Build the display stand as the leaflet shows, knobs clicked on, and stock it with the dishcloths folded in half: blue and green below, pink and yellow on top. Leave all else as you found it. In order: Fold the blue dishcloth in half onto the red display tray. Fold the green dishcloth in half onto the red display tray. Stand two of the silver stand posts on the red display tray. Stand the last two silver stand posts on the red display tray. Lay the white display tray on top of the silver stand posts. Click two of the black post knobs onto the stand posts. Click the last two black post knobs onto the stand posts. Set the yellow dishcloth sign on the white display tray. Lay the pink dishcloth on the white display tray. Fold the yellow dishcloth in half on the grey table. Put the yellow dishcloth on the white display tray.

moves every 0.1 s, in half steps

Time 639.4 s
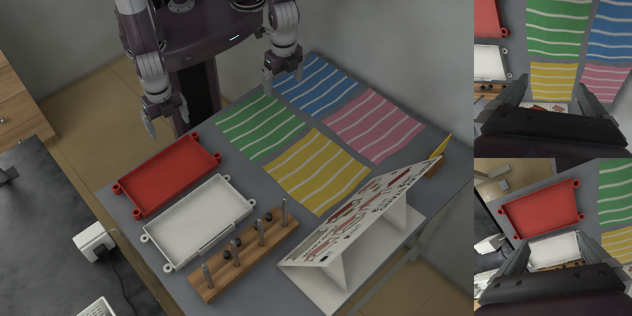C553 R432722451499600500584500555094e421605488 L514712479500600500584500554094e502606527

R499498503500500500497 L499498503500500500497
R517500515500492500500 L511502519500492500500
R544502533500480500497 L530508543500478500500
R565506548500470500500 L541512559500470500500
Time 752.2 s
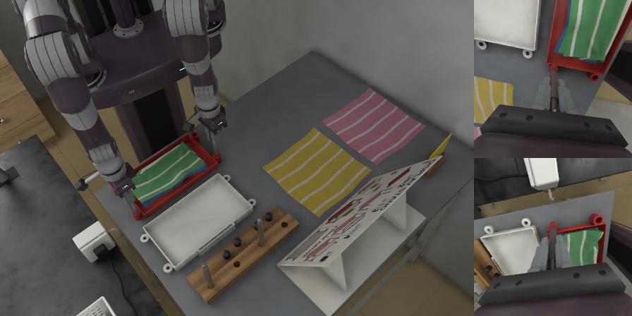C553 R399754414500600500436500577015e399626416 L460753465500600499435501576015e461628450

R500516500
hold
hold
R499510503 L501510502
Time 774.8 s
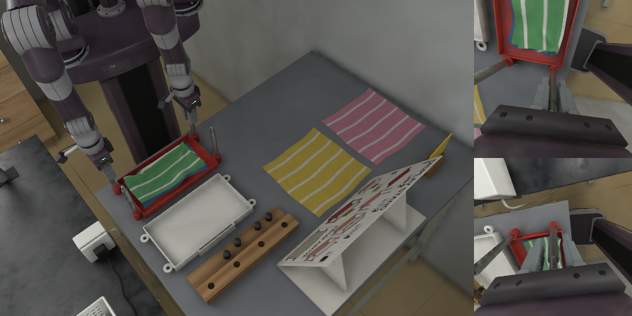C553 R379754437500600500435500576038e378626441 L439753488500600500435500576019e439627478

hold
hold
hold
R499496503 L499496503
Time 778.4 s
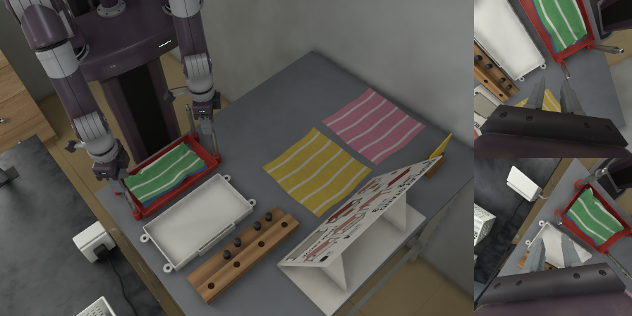C553 R404726406499600500506500600034e387608442 L460725453499600500506500600032e453606486

R552510438499538498500 L542512430499538498500
R555518435499538498497 L545518428499536498500
R552524438499536498500 L543524432497538499500
R547526445499536498500 L538528439497538499500
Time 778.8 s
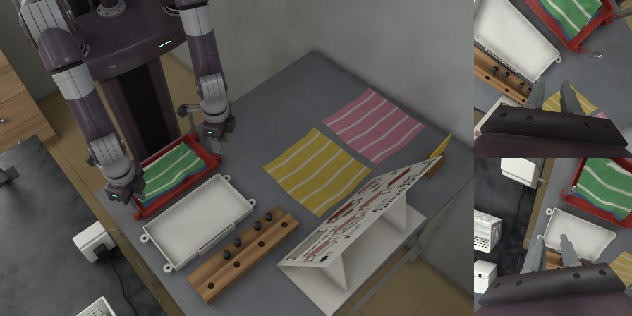C553 R415731393500600501533500594031e393619435 L469730438499600500534500594032e458616480

R535528459499538498500 L529530453499538498500
R524532471497536499500 L519532467499536498500
R513538484497530499500 L510538483497530499500
R505542494499524498500 L504542495497524499500
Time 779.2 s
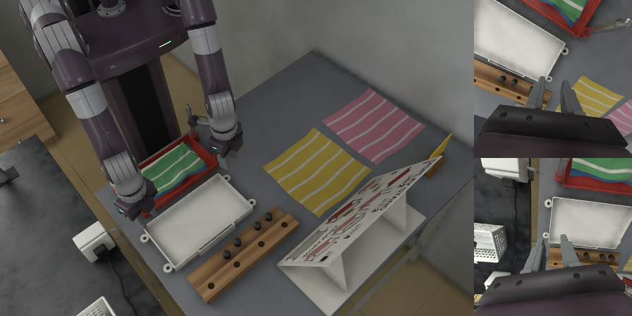C553 R420739387499600500555500583031e397629431 L473737431500600501555500583032e461626475

R502550499499522498500 L502550499497522499500
R502558499499522498500 L502558499500522500500
R502566499500522500500 L501568502500522500500
R502572499500522500500 L501572502497522499500
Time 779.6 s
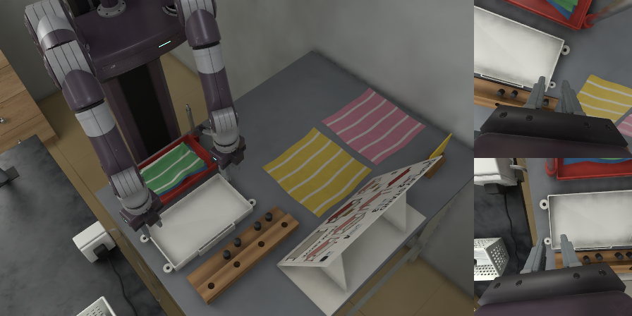C553 R420752386500600501568500573031e398640428 L473751431500600501568500573032e462637472

R500578500497522499500 L501578502497520499500
R499576503497520499500 L501576502500520500500
R499548503 L499548503
R501516502499504498500 L499516503497504499500
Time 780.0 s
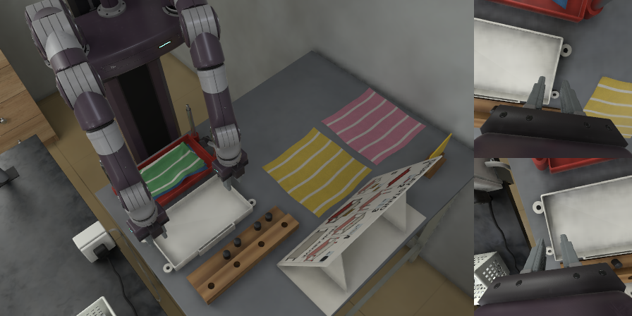C553 R420765386500600500576500565031e399653426 L473764430499600501576500565032e463650470

hold
R498496504
hold
hold
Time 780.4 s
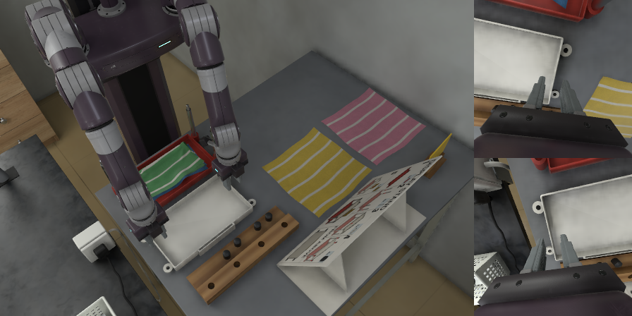C553 R420765386500600500577500564031e399653426 L473763431500600500576500565032e463650470

R502498499 L500498500
R501498497 L499498498
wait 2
L501498502
hold
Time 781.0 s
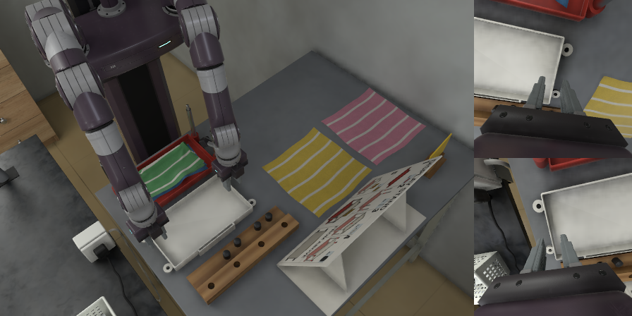C553 R420765385500600500577500564031e399653426 L473763430500600500576500565032e463650470

R498504501500500500497 L502504503500500500496
R494518502 L503516505
R491530501498498501500 L505528507
R493534500 L505532507499502498500
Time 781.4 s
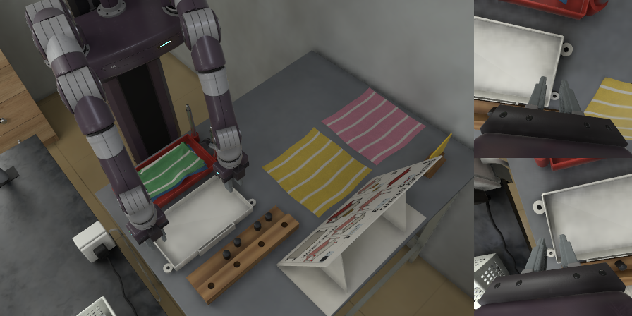C553 R419769385500600500576500565028e399657426 L474767431500600500576500565028e463653470

R496532501500500500495 L503530505499502498495
R497530502500500500500 L502528503
R498526501500500500496 L501526502500500500496
R500526500 L499526503
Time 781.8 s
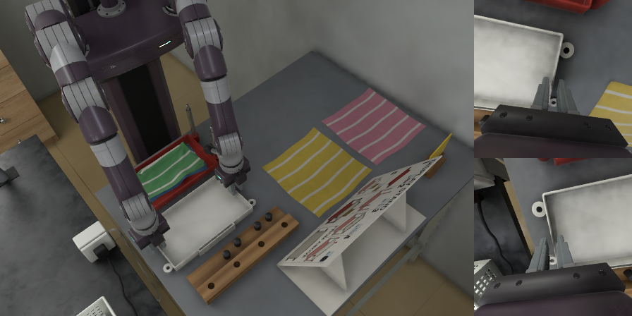C553 R419775385499600500576500565019e398664426 L475773431500600501577500564019e464660470

R499520503 L498522504
R499510503
L499500503
hold
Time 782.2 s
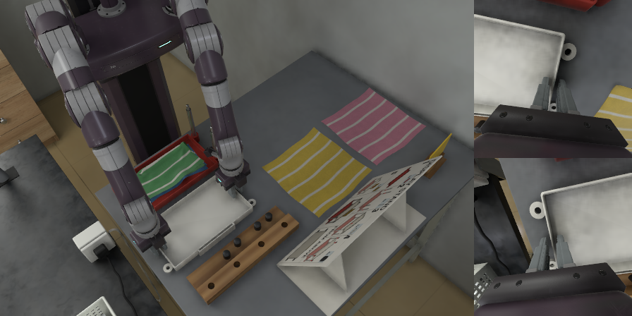C553 R419779385500600500576500565019e398667426 L475777431500600501577500564019e463663470

hold
R499496503500500500490 L501498502498500501490
hold
hold
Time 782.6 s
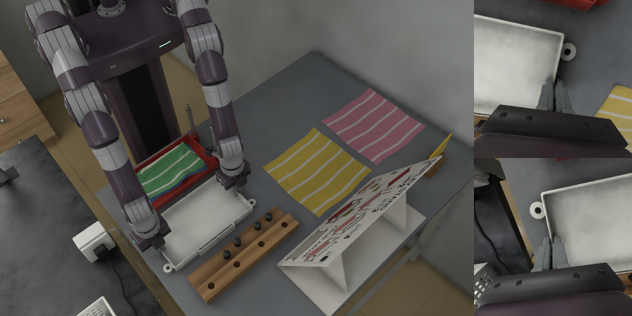C553 R419778385500600500576500565008e398667426 L475777431500600500577500564008e464663470

hold
R499498503498500501492 L498498501500500500492
hold
hold
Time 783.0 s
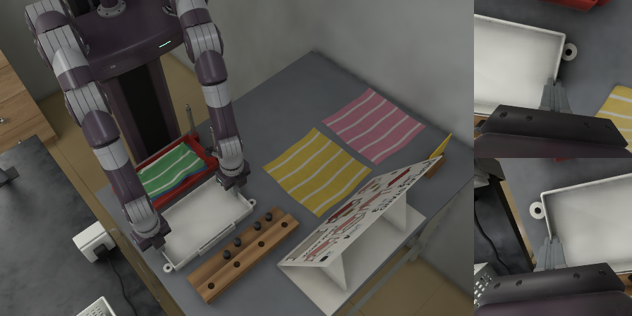C553 R419778385499600500576501565003e398667426 L474777431500600500577500564003e464663470

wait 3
R500490500 L501492504500500500500
R500482500 L502484503
R499474503 L501474502
R498468504 L501468504
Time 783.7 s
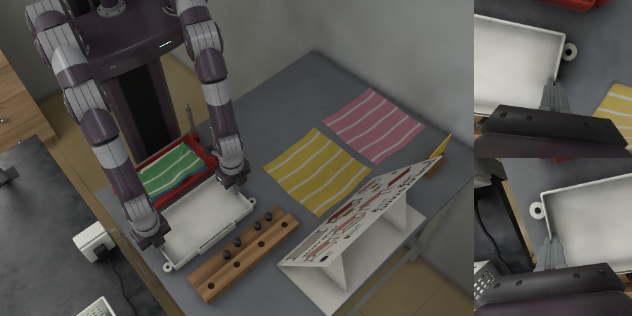C553 R419776385499600500576501565003e398664426 L475774431500600500577500564003e464660470

R498458504 L499458503
R498448504 L499448503
R498436504 L499436503
R498426504 L499426503
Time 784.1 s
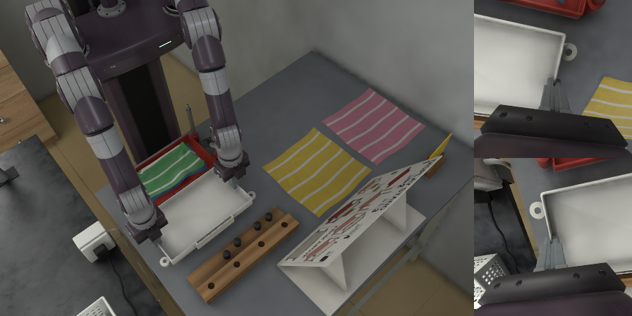C553 R419766385499600500576501565003e398654426 L474764431500600500577500564003e463650470

R496418505 L499418503
R497416507 L499416506
R497418507 L499418506
R496420508 L497422507
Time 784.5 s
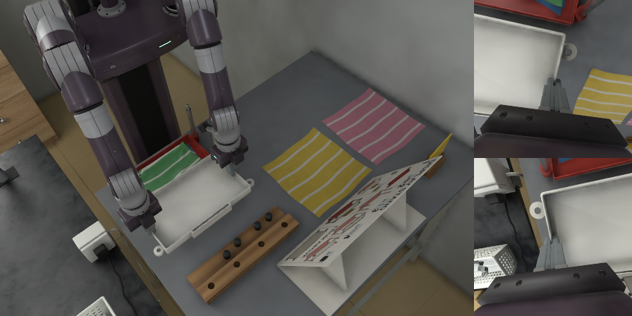C553 R418749386499600500576501565003e397638428 L474747432500600500577500564003e463635473

R494422512 L494422509
R488424518502498499500 L490424517
R484434526 L485434525
R479446534 L481448533
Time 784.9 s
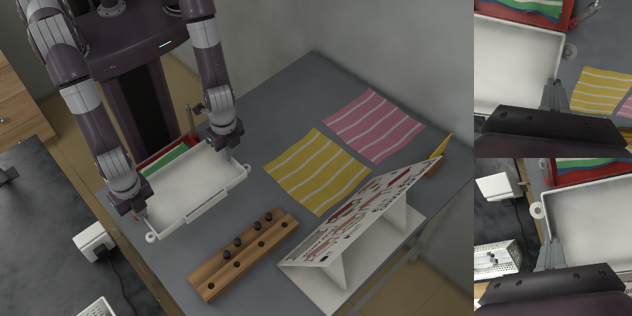C553 R416734389500600500576500564003e394624432 L472732435500600499577500564003e460621478

R473466545 L474468543
R465484556 L467484554
R456494570 L457492568
R449494581 L451494580
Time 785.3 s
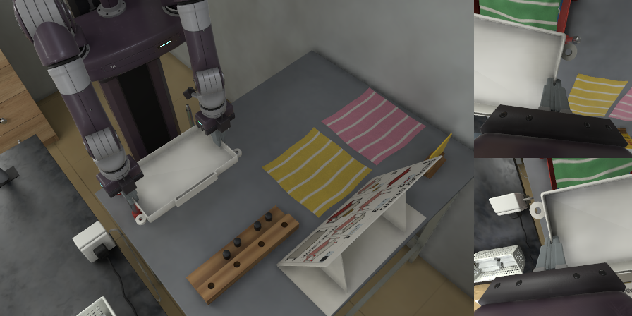C553 R410730400500600500576500564003e391615438 L465728445500600499577500563003e457613483

R445494586 L447494585
R445496586501498502500 L445494586
R451498577 L453496579
R458498566 L461498566
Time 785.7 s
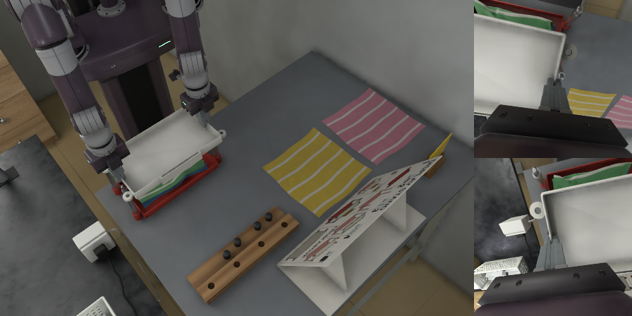C553 R399729417500600499577500564003e386607445 L454728462500600499577500563003e451606488

R466500553 L469502553
R472504541 L475504541
R478508532 L481508535
R484510526 L485510527
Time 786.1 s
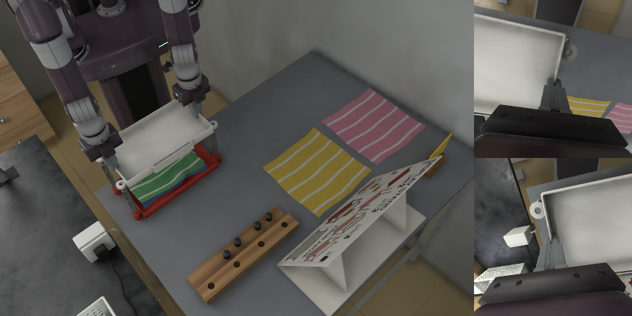C553 R393730426500600500577500564003e384605447 L448729471500600500577500563003e447605490

R490506517e497504499 L493508517e495504486
hold
hold
hold
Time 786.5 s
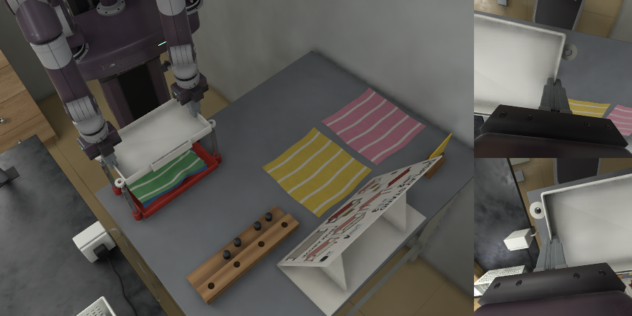C553 R392731428500600500577500564003e383606447 L447730473500600500577500563003e447605488

R500500500 L499500503
R500504500498496501500 L499504503499496498500
R499506498 L499506503
R500506500500496500500 L499506503500496500500
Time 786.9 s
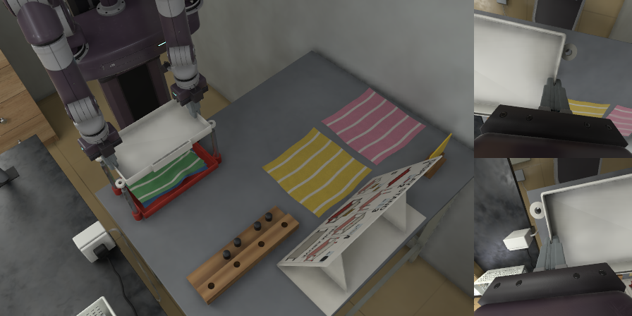C553 R392732428500600500576500565003e384607447 L447731474500600500577500564003e446606488

R500504500 L499506506
R500504500500496500500 L501504504500496500500
R500502500 L501502504
hold
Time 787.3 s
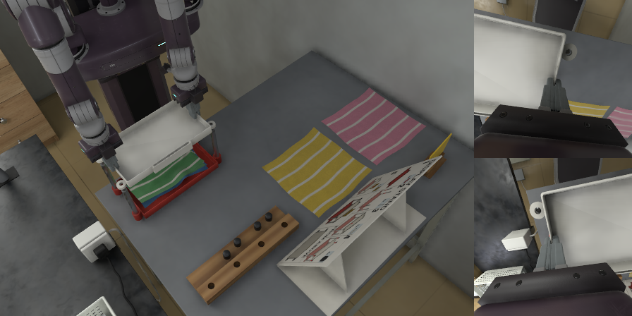C553 R392733428500600500576500566003e384608446 L447732474500600500576500565003e446607487

hold
L501498502
hold
R500500500 L501500502
R500502500 L501504502
R500504500 L501504502
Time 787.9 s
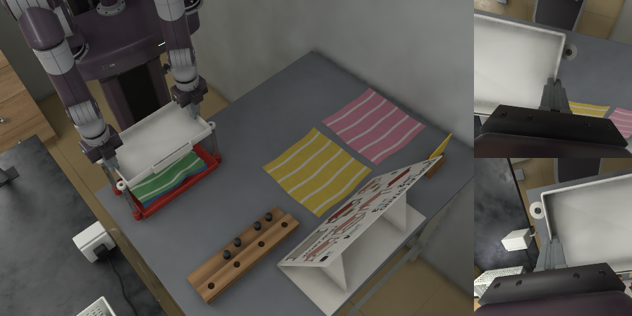C553 R392734428500600500575500566003e384608446 L446733474500600500576500565003e446607486

R500504500 L502504503
R500504500 L502504503
R500502500 L502504503
R500502500 L501504502
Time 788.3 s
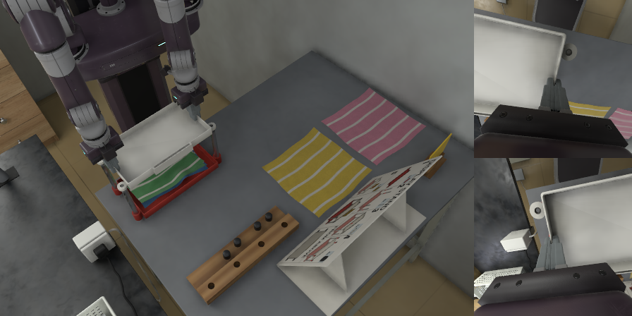C553 R392735427500600500575500566003e384609445 L447734474500600500576500565003e446608486

R500502500 L502504503
R500502500
hold
L501498504
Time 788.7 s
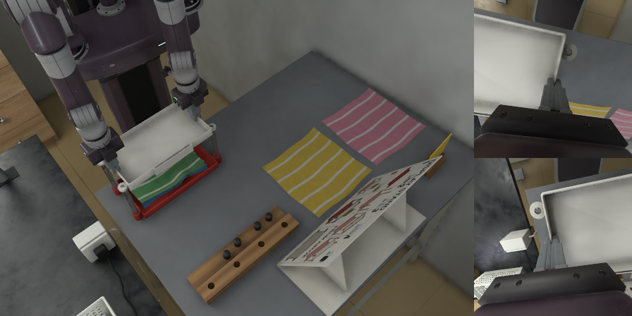C553 R392736427500600500575500566003e385610445 L447735474500600500576500565003e446609485

hold
hold
R498502501 L502502503
R498504501 L502506503
R500506500 L502508503
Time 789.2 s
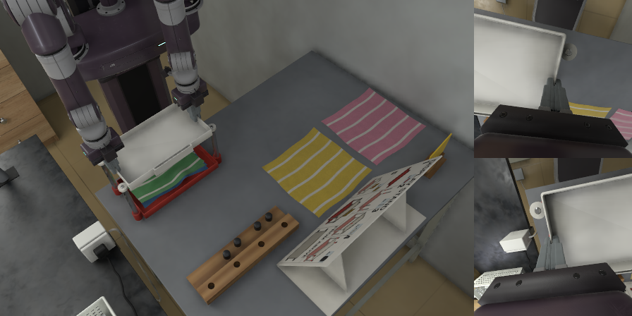C553 R392737428500600500575500566003e385611444 L447736474500600500576500565003e446610485

R500508500 L501506504
R500508500 L501506504
R497506499 L501508502
R500506500 L501508502
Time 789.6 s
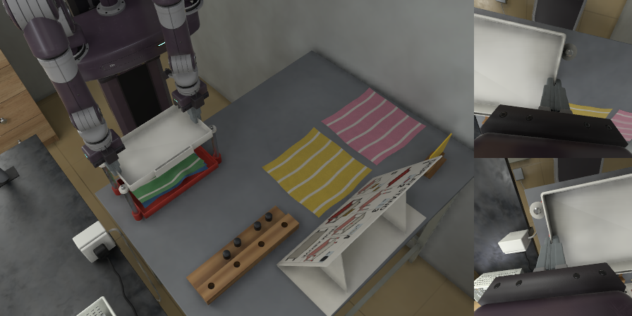C553 R392738427500600500575500566003e385612443 L447738474500600500576500565003e446612484

R500506500 L501506504
hold
hold
hold
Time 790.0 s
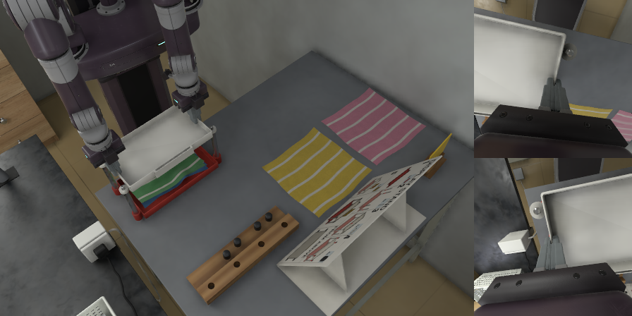C553 R392739427500600500575500566003e385613443 L447738474500600500576500565003e446612483

R500502500 L502502503
R498498501498498501510 L502500503500498500510
R498498501498498501508 L502500503500498500508
L499498503
